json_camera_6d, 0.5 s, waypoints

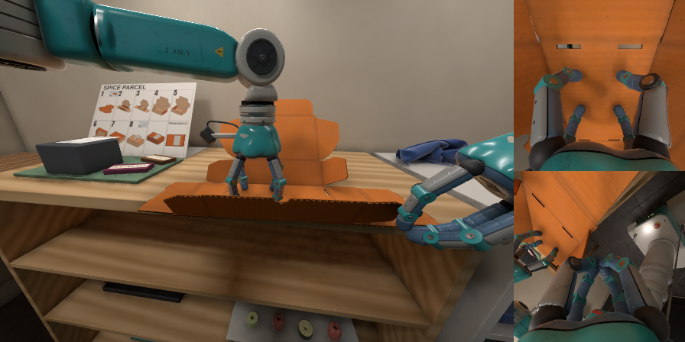R 186 66 203, -56 66 50, -15 51 -85, 5, tips 0 -9 123, 9 0 123, 0 9 123, -9 0 123. L 1 41 328, 0 94 33, -64 -26 72, 68, tips 0 40 123, 40 0 123, 0 -41 123, -42 0 123. Base. Camera 163, 0 -94 -33
{"right": {"position": [0.186, 0.066, 0.203], "rotation": [0.818, 0.545, 0.185, -0.150, 0.511, -0.846], "gripper": 0.005, "thumb": [0.000, -0.009, 0.123], "index": [0.009, 0.000, 0.123], "middle": [0.000, 0.009, 0.123], "ring": [-0.009, 0.000, 0.123]}, "left": {"position": [0.001, 0.041, 0.328], "rotation": [-0.764, 0.213, -0.609, -0.645, -0.257, 0.720], "gripper": 0.068, "thumb": [0.000, 0.040, 0.123], "index": [0.040, 0.000, 0.123], "middle": [0.000, -0.041, 0.123], "ring": [-0.042, 0.000, 0.123]}, "base": [0.000, 0.000, 0.000]}

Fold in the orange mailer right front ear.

{"right": {"position": [0.172, 0.032, 0.257], "rotation": [0.723, 0.658, 0.210, -0.136, 0.433, -0.891], "gripper": 0.004, "thumb": [0.000, -0.009, 0.124], "index": [0.008, 0.000, 0.123], "middle": [0.000, 0.008, 0.123], "ring": [-0.009, 0.000, 0.123]}, "left": {"position": [0.000, 0.047, 0.331], "rotation": [-0.765, 0.215, -0.607, -0.644, -0.260, 0.719], "gripper": 0.070, "thumb": [0.000, 0.040, 0.123], "index": [0.039, 0.000, 0.124], "middle": [0.000, -0.044, 0.124], "ring": [-0.041, 0.000, 0.123]}, "base": [0.000, 0.000, 0.000]}
